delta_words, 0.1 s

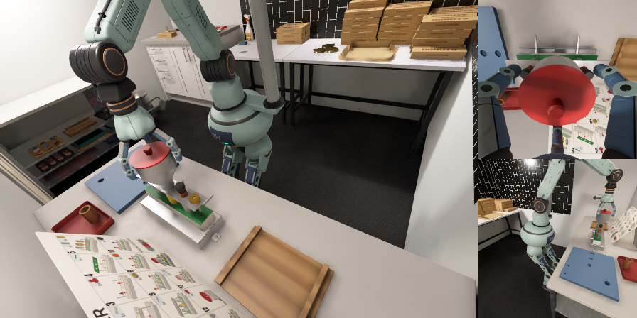R -292 341 446, 0 100 0, 41 0 -91, 124, tips 0 -70 147, 61 35 147, -61 35 147. Base. Camera 1397, -11 65 75, 99 17 0

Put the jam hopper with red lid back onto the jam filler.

R right 2 up 37 away 2 close 1t500500500i500501500m500500500 B500500500
